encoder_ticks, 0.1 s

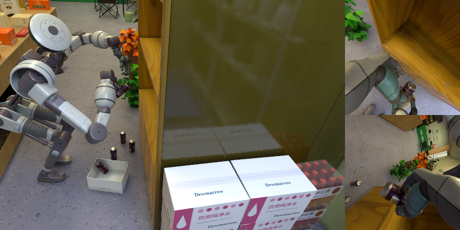R joints 89 17 -58 127 -132 79 144, 591 191 712, 56 17 -81, -33 94 -3, 51, tips 22 22 153, 29 93 155, 6 93 154. L joints 112 86 -59 131 94 -72 121, 622 289 839, 11 -80 -59, -42 -57 70, 62, tips 21 -17 153, 30 -99 155, 6 -100 154. Torso joints 171. Base. Camera 804 -1531 1657, 11 82 -56, 99 -8 7
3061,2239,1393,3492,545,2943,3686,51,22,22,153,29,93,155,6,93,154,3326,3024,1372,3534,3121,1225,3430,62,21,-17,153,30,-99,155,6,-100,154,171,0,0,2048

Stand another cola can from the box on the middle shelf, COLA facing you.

3079,2204,1391,3498,511,2981,3741,36,23,53,146,29,71,149,6,82,152,3312,3028,1358,3528,3121,1226,3426,62,21,-16,153,30,-99,155,6,-99,154,171,0,0,2048
